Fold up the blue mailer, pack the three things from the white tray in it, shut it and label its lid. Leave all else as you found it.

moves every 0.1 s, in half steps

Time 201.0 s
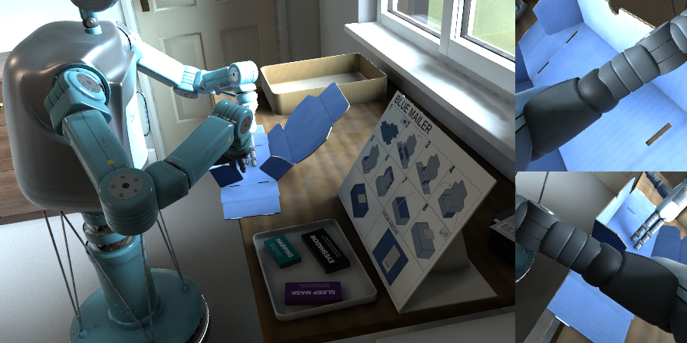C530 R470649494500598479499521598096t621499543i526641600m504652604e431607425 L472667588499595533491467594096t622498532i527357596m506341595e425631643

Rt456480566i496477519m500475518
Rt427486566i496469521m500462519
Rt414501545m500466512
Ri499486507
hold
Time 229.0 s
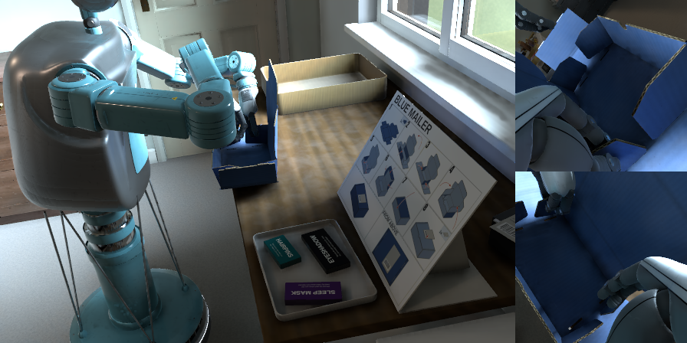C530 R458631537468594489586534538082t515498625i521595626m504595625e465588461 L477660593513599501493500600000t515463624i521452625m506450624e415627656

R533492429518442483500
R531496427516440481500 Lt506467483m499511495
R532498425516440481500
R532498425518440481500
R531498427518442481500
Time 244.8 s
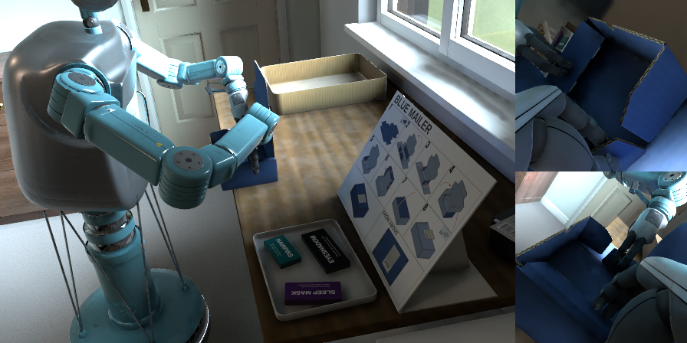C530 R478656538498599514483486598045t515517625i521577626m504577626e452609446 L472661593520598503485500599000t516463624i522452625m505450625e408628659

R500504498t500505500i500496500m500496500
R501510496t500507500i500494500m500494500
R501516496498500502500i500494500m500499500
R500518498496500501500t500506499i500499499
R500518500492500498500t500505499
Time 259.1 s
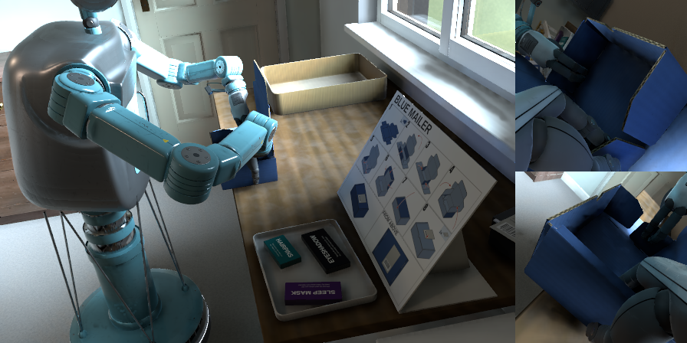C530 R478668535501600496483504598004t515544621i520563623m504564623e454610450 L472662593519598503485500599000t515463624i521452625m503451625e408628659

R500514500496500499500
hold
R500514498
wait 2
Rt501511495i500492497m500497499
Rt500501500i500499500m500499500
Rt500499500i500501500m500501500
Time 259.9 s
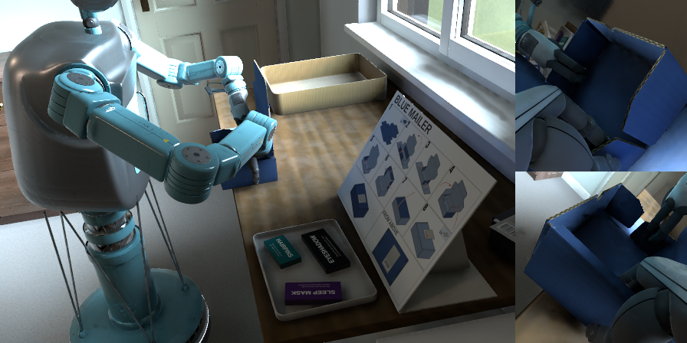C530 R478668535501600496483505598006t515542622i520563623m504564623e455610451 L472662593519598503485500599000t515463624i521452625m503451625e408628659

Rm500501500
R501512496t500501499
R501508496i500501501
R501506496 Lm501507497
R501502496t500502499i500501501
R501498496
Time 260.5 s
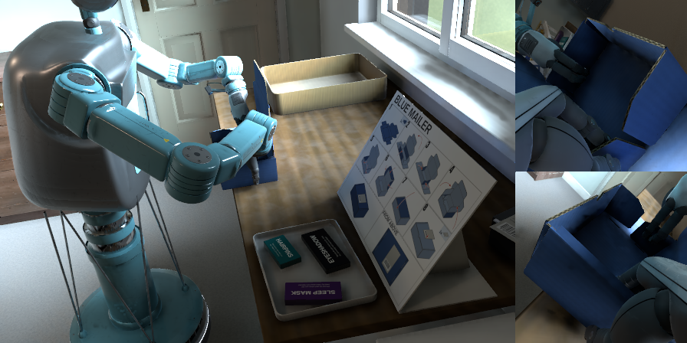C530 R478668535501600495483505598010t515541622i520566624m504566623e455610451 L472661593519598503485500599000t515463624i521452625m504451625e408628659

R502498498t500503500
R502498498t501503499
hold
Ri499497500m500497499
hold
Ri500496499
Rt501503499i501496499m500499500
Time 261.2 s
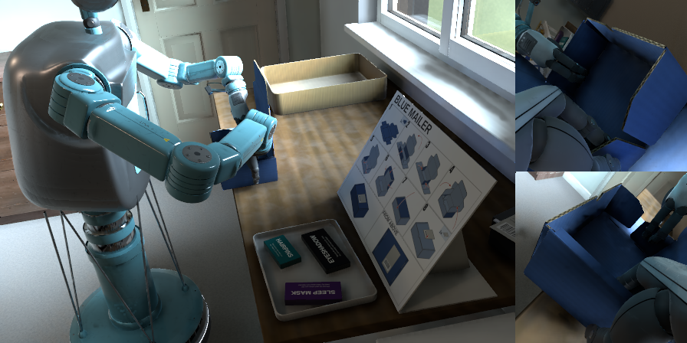C530 R478667535501600494483506598010t515542621i519566624m504567623e455609451 L472661593519598503485500599000t515463624i521452625m504451625e408628659

Rt502515494i501488497m500495499
Rt504525488i500481494m500491498
hold
Rt503523488i500482494m500492498
Ri500482493m500492497
R500500500t504524487i499482493m500491497
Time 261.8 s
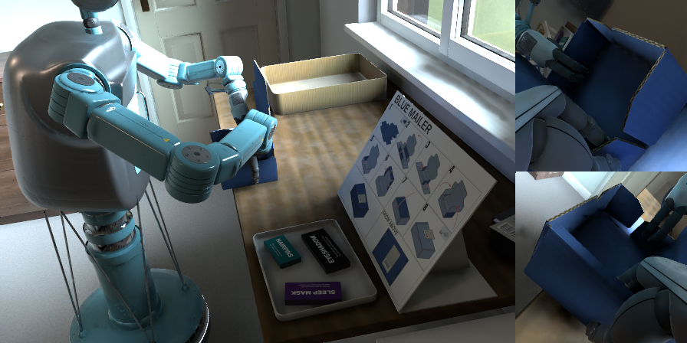C530 R479667535501600495483506598004t516545621i521563624m504564624e455609451 L472661593519598503485500599000t515463624i521452625m504451625e408628659

R500498500t504525487i499481493
hold
R500498498
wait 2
R500500498
R500498498
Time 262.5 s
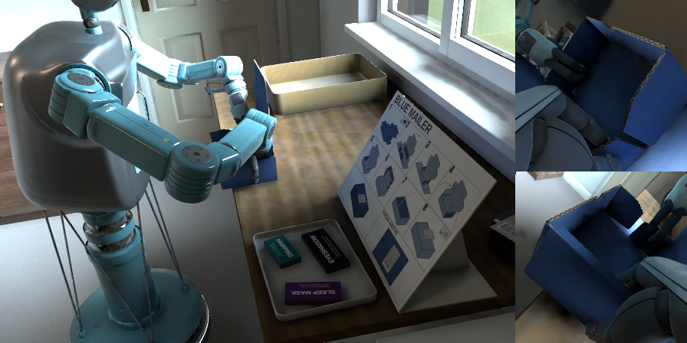C530 R478667535501600495483505598003t516545621i522563625m504564624e455609450 L472661593519598503485500599000t515463624i521452625m504451625e408628659

hold
R502500498
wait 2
Rt503524487i498480492m501490496 Lt503476491i497520490m501506497
Lt501492497i499507497m500502499
Lt500501500i500499500m500499500
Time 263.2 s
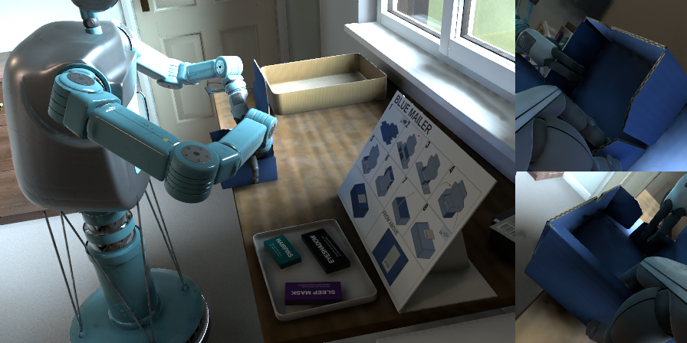C530 R478666535501600495483505598003t516545621i520563625m504564624e455609450 L472661593519598503485500599000t515464624i521452625m504451625e408628659

Lt500501500
Lt500501500i500498500m500498500
Lt500501500i500498500m500497500
R500502500 Lt501504500i500492500m500492500
Lt501507500i500487500m500489500
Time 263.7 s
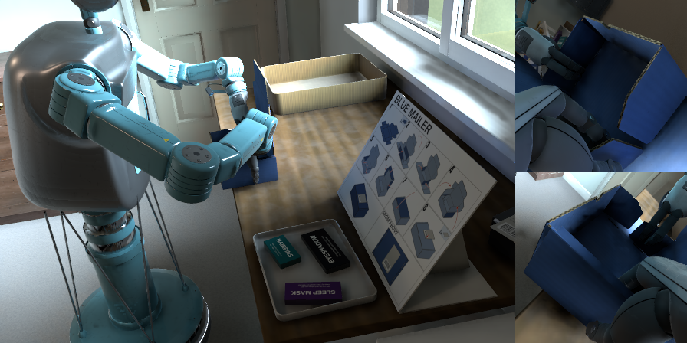C530 R479667534501600495483505598003t515545622i520563624m504564624e455609450 L472663593519598503485500599009t515469624i521446625m504444625e407628659

Lt500504500i500490500
Lt500501500
Lt500497500
hold
R500502500 L500496500
L500494500m501500500
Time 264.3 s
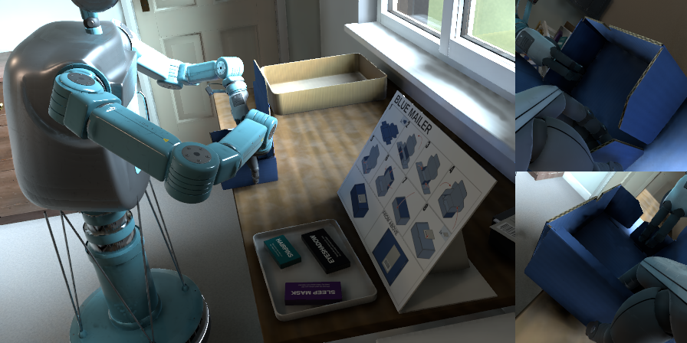C530 R479667534501600495483505598003t515545622i520563624m504564624e455609450 L472662593519598503485500599016t515469624i521438625m504437625e408628659

R500504500 L500492500
L500492500
L500492500
R500500500 L496482499
L490466498
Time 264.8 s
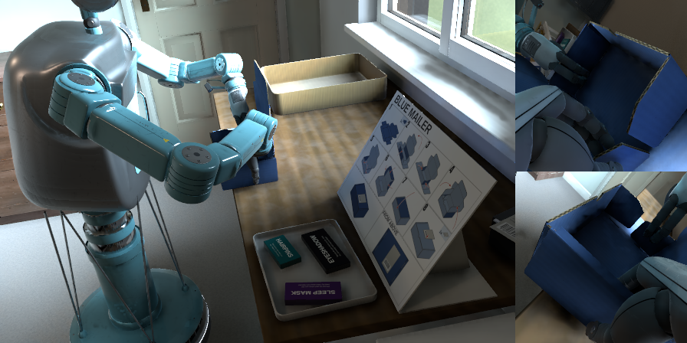C530 R479667534501600495483505598003t515545622i520563624m504564624e455609450 L471658593519598503485500599016t515469624i521438625m504437625e408627660

L484444497
L480430488502500500500
L474438456504498501500
L467452424505498503500
L465468399509498504500
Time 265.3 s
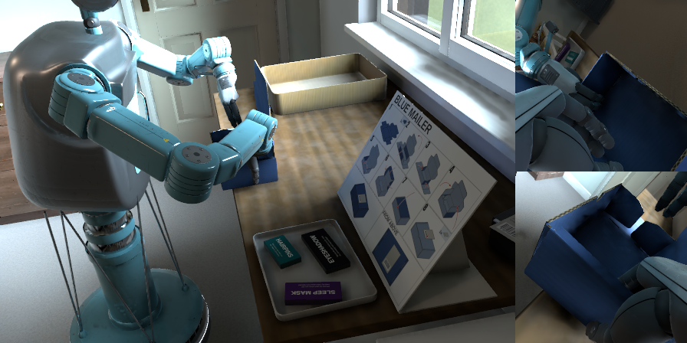C530 R479667535501600495483505598003t515545622i520563624m504564624e455609450 L464644582518598506484496599016t515469624i521438625m504437625e416625657

L470478386509498504500
L483490382507496504500
L493500384506496501500
L501506386504498501500
L502506390504500501500
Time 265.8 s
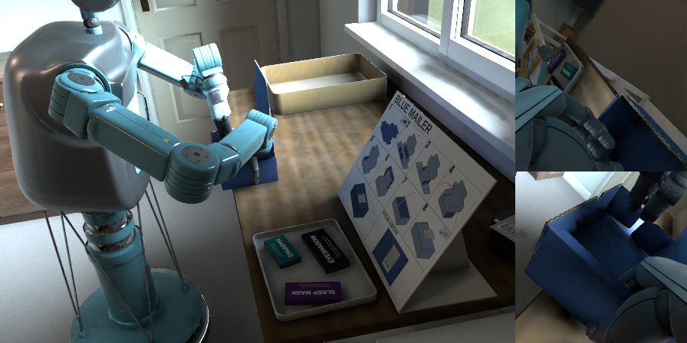C530 R479667534501600495483506598003t515545622i520563624m504564624e455609450 L461643551515598514482489598016t515469624i521438625m504437625e436628631

L505510405e538488422
L505514424500500500500e528484444
L506516448e513492464
L504514468
L501508486500500500500
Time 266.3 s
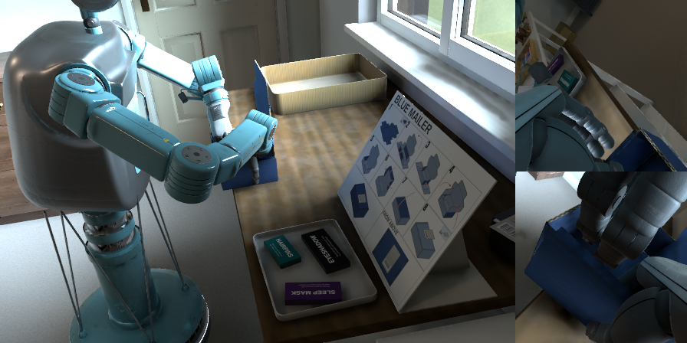C530 R479667534501600495483505598003t515545622i520563624m504564624e455609450 L463646536515598515481488598016t515469624i521438625m504437625e442626616

L501502496
hold
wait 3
L500502500t500495500i500503501m500505500
L500504500
L500506500i500505500m500505500
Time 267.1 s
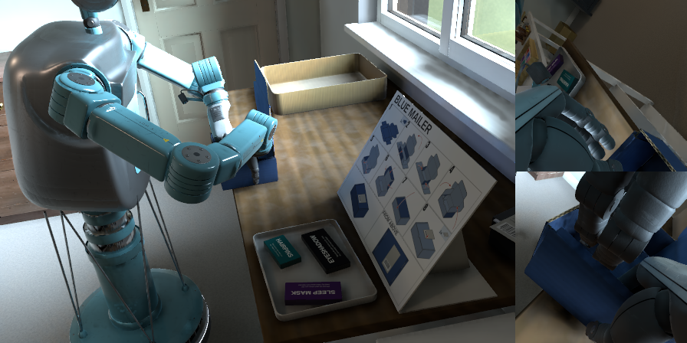C530 R479667534501600495483505598003t515545622i520563624m504564624e455609450 L463646536515598515481488597012t515467624i521439626m504440626e442626616

L500506498t500496500i500506500m500505500
L500506498t500496500i500506500m500505500
L500506498t500496500i500506500m500506500
L500506500t500496500
L500506500t499496500i500503499
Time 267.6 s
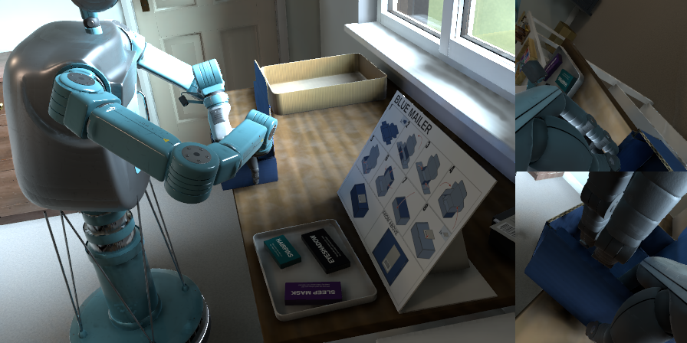C530 R479667534501600495483505598003t515545622i520563624m504564624e455609450 L463648535515598515481488598000t516460624i521448626m504449626e441627616

Lt500495499i500505498m500502499
Lt501485494i499511495m500505497
Lt501491496i499507497m500503498
Lt501498499i499503499m500501500
hold
Lt501498499i500502499
hold
Rt502524487i500481492m500490495 L500498500
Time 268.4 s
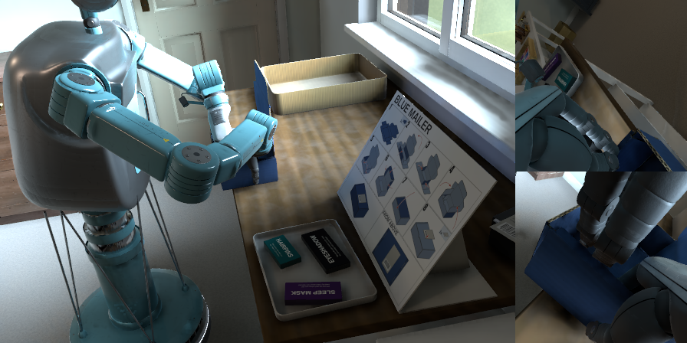C530 R479667534501600495483505598003t515545622i520563624m504564624e455609450 L463648535515598515481488597000t515459624i522449625m504451625e441627616

hold
hold
hold
L498504500
L498506500
L500510500
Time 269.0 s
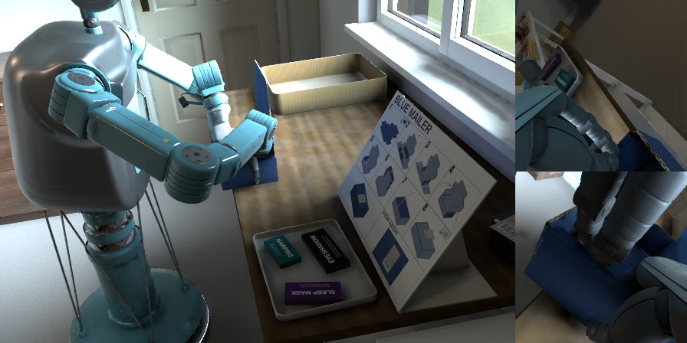C530 R479667534501600495483505598003t515545622i520563624m504563624e455609450 L462649535515598515481488598000t515459624i522449625m504451625e441627616

L502512498
L500514498
L500516498
L500522498t501496499
L500524500t501496499i500498501
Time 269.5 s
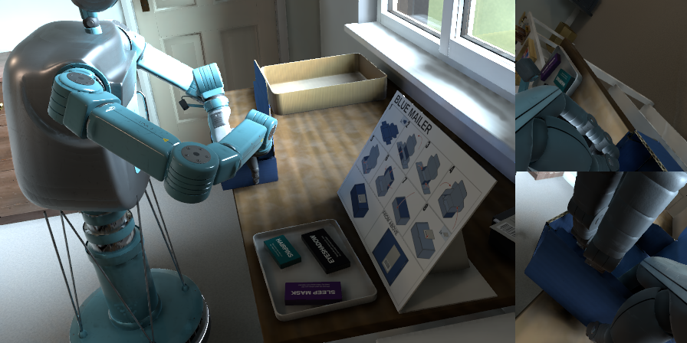C530 R479667534501600495483506598003t515545622i520563624m504563624e454609450 L463650534515598514481489598000t514462624i521454623m504452624e440628616

L500526500
L502528502
Li501494502
Lt501494498
hold
Lt501495498
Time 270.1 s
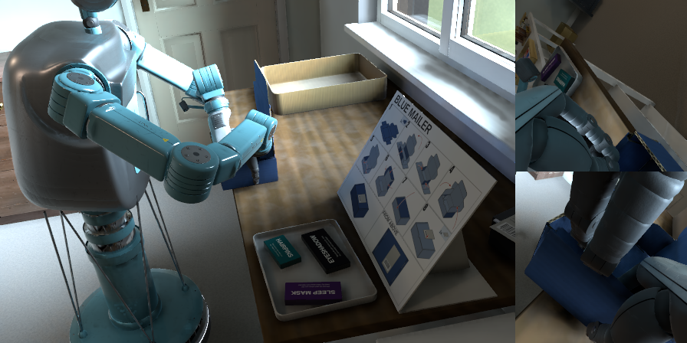C530 R478667535501600495483506598003t515545622i520563624m504563624e455609450 L463651534516598514481489598000t513464624i521457622m505454623e440628615

Rt502519491i500486495m501492497 Li502492503
Rt501507498i500495499m500497499
Rt500499500i500501500m500501500 L499524504
Rt500499500i500501500m500501500
Rt500499500i500501500m500502500 Lt501495499
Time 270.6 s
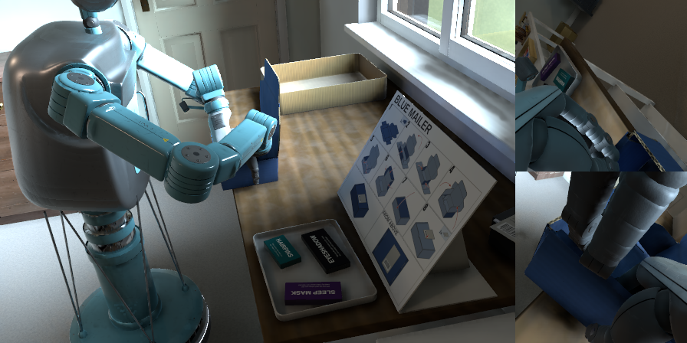C530 R478667535501600494483506598007t514542622i520565625m504565624e455609450 L463651534516598514481489598000t513464624i521457621m505455623e440628616

Rt500498500i500502500m500502500 L500522502502500502500
Rt500496500i500504500m500504500 Lt501496499
Rm500502500 Li502491504
Rt500496500m500500499
Rt501491501m500499500
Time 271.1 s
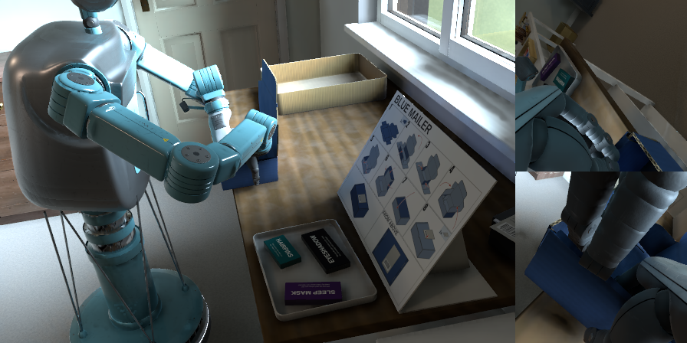C530 R478667535501600494483506598015t514538622i520569625m504568624e455609450 L463651534515598514481489598000t513464624i521457621m505455622e440628615

Rt501490502i501499501m500498501
Rt501492501i501498500m500499501
R502500500t500495501m500500501
R502500502i500499500
R502498502
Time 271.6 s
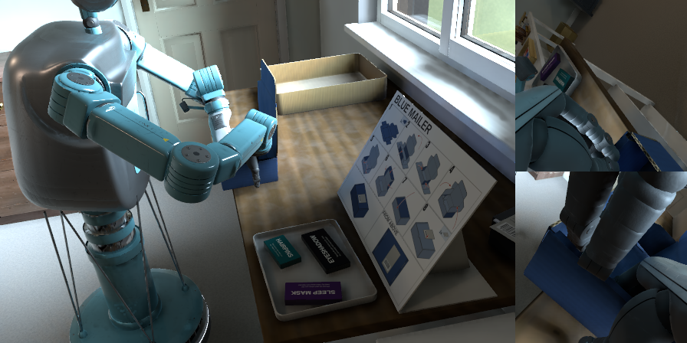C530 R478667535501600494483506598025t515528624i521567625m504567625e455609450 L463651534515598514481489598000t513464624i521457621m505455623e440628616

Rt500499500
R500500500
R500500500 Lt500497498
hold
Li502490504
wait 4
